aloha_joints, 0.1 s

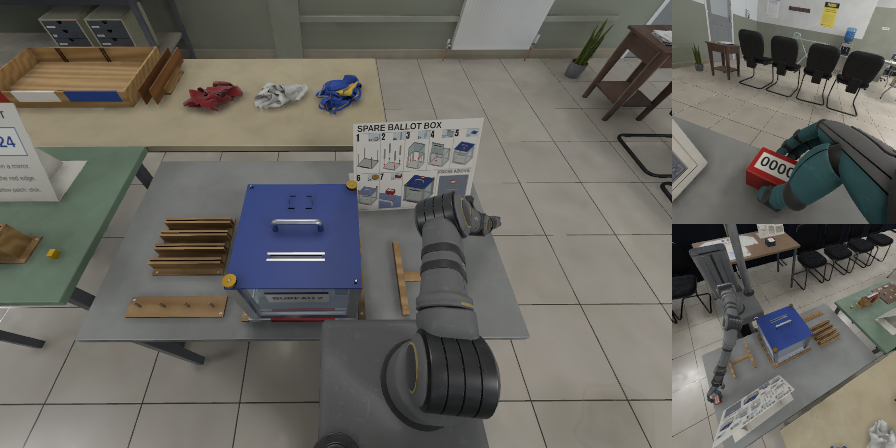R joints 5 84 -37 73 16 -8 89, 561 -342 20, 57 -3 -82, -4 -100 0, 37, tips 13 14 105, 18 63 106, 4 62 106. Torso joints 579. Base. Head 0 56. Camera 11 158 819, 56 0 -83, 0 -100 0
[0.091, 1.465, -0.650, 1.276, 0.280, -0.134, 1.553, 0.45, 0.013, 0.014, 0.105, 0.018, 0.063, 0.106, 0.004, 0.062, 0.106, 0.579, 0.000, 0.000, 0.000, -0.001, 0.978]

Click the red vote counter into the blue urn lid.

[0.091, 1.465, -0.650, 1.276, 0.280, -0.134, 1.553, 0.34, 0.013, 0.018, 0.105, 0.018, 0.057, 0.106, 0.004, 0.056, 0.106, 0.579, 0.000, 0.000, 0.000, -0.002, 0.978]
